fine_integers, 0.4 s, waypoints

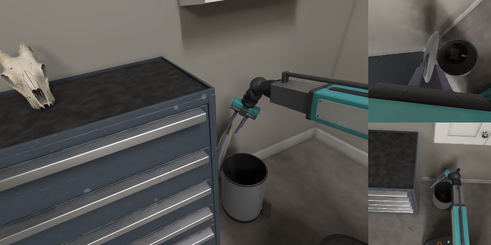R 779 -89 635, 35 19 -92, -81 -44 -40, 36. Camera 236 534 1222, 72 -44 -54, -58 -80 -12
77911,-8947,63505,-23871,14216,-2959,3562

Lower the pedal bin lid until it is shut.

71564,-12433,60210,-22869,13643,-3675,7562
